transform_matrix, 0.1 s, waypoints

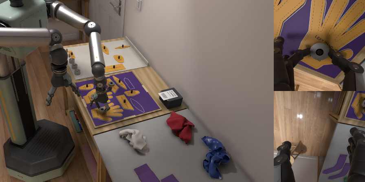R 491 -303 339, -1 0 -100, 50 87 0, 126, tips 0 -75 145, 23 74 147, 0 74 147, -23 74 147. L 569 -17 43, 2 8 -100, 94 -35 0, 35, tips 0 28 145, 23 -82 144, 0 -25 146, -23 -78 145. Base. Camera 1064 -1123 1197, -19 75 -63, 94 32 10
right matrix: -0.867 0.498 -0.007 0.491 0.498 0.867 0.003 -0.303 0.008 -0.001 -1.000 0.339; gripper: 0.126; thumb: 0.000 -0.075 0.145; index: 0.023 0.074 0.147; middle: 0.000 0.074 0.147; ring: -0.023 0.074 0.147
left matrix: 0.352 0.936 0.025 0.569 0.932 -0.353 0.078 -0.017 0.081 -0.004 -0.997 0.043; gripper: 0.035; thumb: 0.000 0.028 0.145; index: 0.023 -0.082 0.144; middle: 0.000 -0.025 0.146; ring: -0.023 -0.078 0.145
base: 0.000 0.000 0.000

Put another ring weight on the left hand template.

right matrix: -0.867 0.498 -0.007 0.491 0.498 0.867 0.002 -0.303 0.007 -0.002 -1.000 0.338
left matrix: 0.361 0.932 0.031 0.568 0.929 -0.362 0.073 -0.017 0.080 0.002 -0.997 0.035; gripper: 0.021; thumb: 0.000 0.015 0.141; index: 0.023 -0.081 0.144; middle: 0.000 -0.005 0.140
base: 0.000 0.000 -0.001
